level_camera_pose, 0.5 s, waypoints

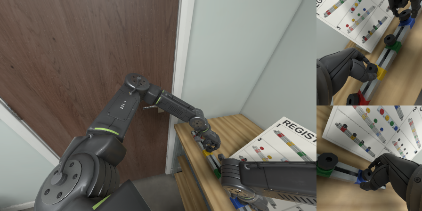R 303 491 123, 0 100 0, 99 0 -12, 30, tips 13 10 104, 13 69 105, 5 36 62, -8 34 55, -18 33 50. L 262 490 319, 0 100 0, -98 1 21, 15, tips 13 -20 105, 12 -60 106, 6 -36 62, -8 -34 55, -18 -33 49. Base. Camera 544, 0 57 82, 100 0 0
R576623281500600500599500488030t500500500i500500500m500500500r500500500l500500500 L565622330500600500402501521015t500500500i500500500m500500500r500500500l500500500 B500500500

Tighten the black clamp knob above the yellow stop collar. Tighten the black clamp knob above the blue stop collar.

R576623281500600500599500488031m500501499 L565622330500600499418500558000t504468486i507535484m500500495r500500496l501500496
